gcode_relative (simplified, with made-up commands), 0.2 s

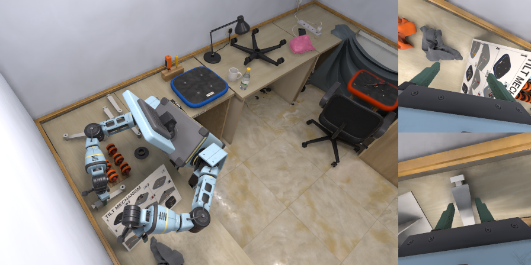R 574 -124 799, 17 -1 -99, -10 -99 -1, 49. L 571 239 1051, 0 0 -100, 0 -100 0, 110. Base. Camera 704 633 2333, -48 -36 -80, -68 73 7

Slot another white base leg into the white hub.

T1 G91 G1 X-0.1 Y-0.1 Z-19.0
